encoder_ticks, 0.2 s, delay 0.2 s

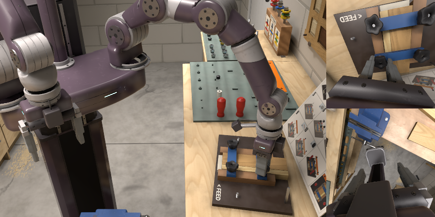R joints -11 -9 32 118 0 39 11, 321 -139 1162, 0 0 -100, 0 -100 0, 94. L joints 25 53 28 68 0 31 1, 478 383 932, 0 0 -100, -44 90 0, 35. Torso joints 860. Base. Camera 957 -245 1630, -72 44 -54, 55 84 -4
1925,1945,2407,3395,2047,2493,2171,94,2331,2650,2369,2818,2048,2401,2059,35,860,0,0,2048

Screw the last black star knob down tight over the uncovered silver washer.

1925,1945,2407,3395,2047,2494,2172,94,2329,2653,2368,2815,2041,2403,1468,0,860,0,0,2048
